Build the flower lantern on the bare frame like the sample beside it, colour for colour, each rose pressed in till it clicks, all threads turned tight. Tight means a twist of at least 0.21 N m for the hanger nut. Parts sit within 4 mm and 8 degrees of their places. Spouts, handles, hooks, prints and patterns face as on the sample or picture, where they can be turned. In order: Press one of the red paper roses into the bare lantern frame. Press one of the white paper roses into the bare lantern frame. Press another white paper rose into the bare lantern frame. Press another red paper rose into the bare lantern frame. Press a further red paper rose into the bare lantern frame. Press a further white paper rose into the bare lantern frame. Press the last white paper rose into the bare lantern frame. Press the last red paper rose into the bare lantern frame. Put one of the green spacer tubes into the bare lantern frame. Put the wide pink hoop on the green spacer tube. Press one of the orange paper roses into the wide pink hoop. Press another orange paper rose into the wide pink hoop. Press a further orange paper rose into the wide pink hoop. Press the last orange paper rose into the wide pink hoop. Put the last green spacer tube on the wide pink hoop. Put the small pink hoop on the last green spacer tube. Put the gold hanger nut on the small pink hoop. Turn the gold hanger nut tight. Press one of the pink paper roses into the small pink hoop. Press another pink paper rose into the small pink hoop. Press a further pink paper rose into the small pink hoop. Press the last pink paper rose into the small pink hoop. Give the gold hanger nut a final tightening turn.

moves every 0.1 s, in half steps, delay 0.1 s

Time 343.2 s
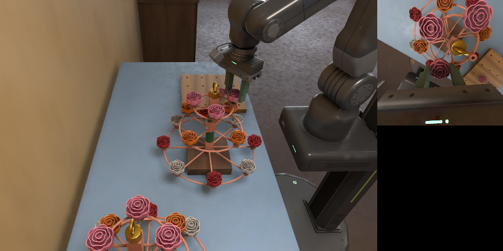C543 R534618407501600500436500576041e610508418

R500510500
R500512500
R500516500
R500522500
R500528500
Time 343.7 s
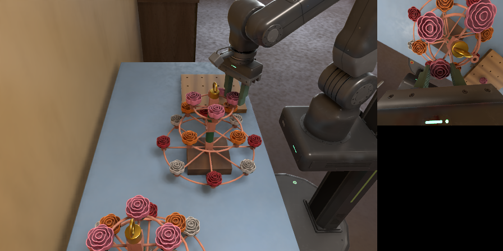C543 R534620407500600500435500576042e608508418

R500528500
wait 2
R500514500
R500504500500500498510
R500500500
hold
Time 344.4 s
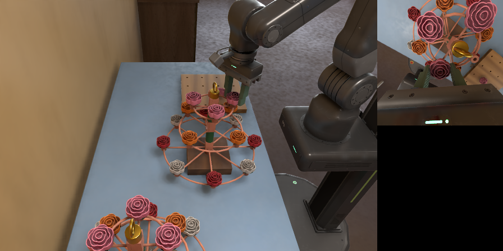C543 R534620407500600500435500576042e609508418

hold
R500496500
R502474500
R505456505
R521478530
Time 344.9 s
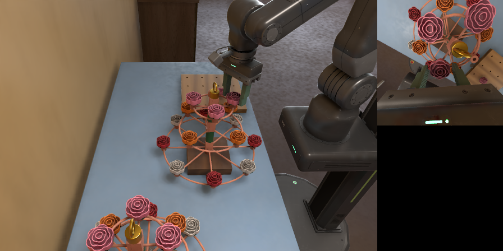C543 R534618407500600500435500576052e610508418

R539516559
R547540577
R545548584
R537550588
R529552590
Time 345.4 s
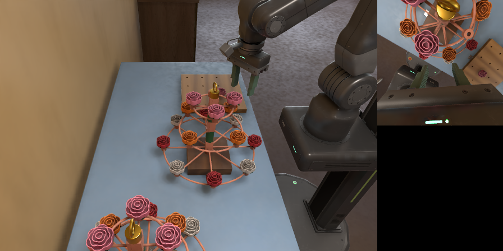C543 R543622422500600500435501576052e616507421

R522552591
R514554593
R504554594
R495554594
R488554595
